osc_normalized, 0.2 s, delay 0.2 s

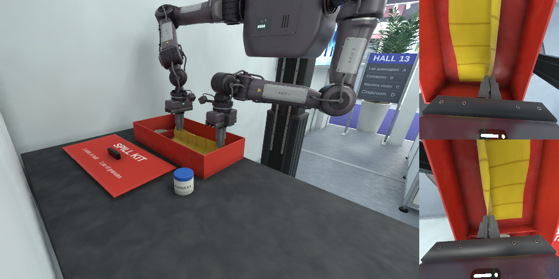R 332 -275 67, 1 0 -100, 100 1 1, 2. L 330 -41 67, 1 0 -100, -100 -1 -1, 2. Base. Camera 830 390 354, -66 -64 -38, -70 71 3

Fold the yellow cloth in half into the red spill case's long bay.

[-0.082, -0.001, -0.071, 0.000, 0.000, 0.000, 1.00, -0.084, 0.001, -0.070, 0.000, 0.000, 0.000, 0.99, 0.000, 0.000, 0.000]
